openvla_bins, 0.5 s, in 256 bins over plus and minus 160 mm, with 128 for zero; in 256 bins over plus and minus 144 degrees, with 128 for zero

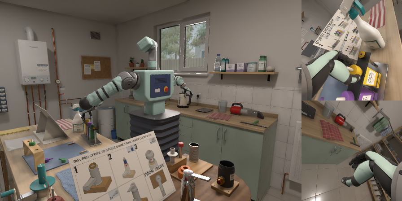R 381 -34 1839, 1 99 17, 100 -1 -1, 40, tips 12 13 104, 18 66 105, 3 66 105. L -538 166 1514, 0 99 16, 100 -1 2, 26, tips 13 -19 104, 18 -58 105, 3 -57 105. Base. Camera 571, -1 -99 -17

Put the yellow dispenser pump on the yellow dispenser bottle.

128 128 128 128 128 128 128 128 128 128 128 128 128 128 128 128 128 129 129 128 148 131 34 128 128 128 128 128 128 128 128 128 128 128 128
